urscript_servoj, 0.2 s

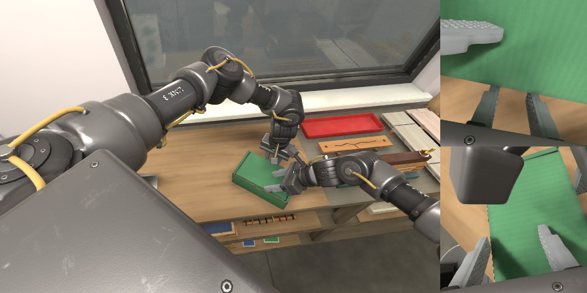R joints 67 3 -96 68 -44 8 55, 501 118 98, -13 63 -77, 99 11 -8, 62. L joints 81 13 -117 67 -58 -2 -27, 601 166 72, 9 1 -100, -9 100 0, 34. Torso joints 854. Base. Head 38 52. Camera 108 46 743, 49 38 -78, 61 -79 0
servoj([1.1728, 0.0589, -1.6683, 1.1789, -0.7736, 0.1408, 0.9676]) # right
rq_move(111) # right
servoj([1.4208, 0.2182, -2.0377, 1.1748, -1.0148, -0.0357, -0.4739]) # left
rq_move(177) # left
set_torso([0.854])
set_base([0.000, 0.000, 0.0000])
set_head([0.6614, 0.9015])

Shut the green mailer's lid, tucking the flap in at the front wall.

servoj([1.1725, 0.0465, -1.6710, 1.1556, -0.7879, 0.1610, 0.9727]) # right
servoj([1.4227, 0.2202, -2.0366, 1.1807, -1.0164, -0.0375, -0.4711]) # left
set_base([0.000, 0.000, -0.0002])
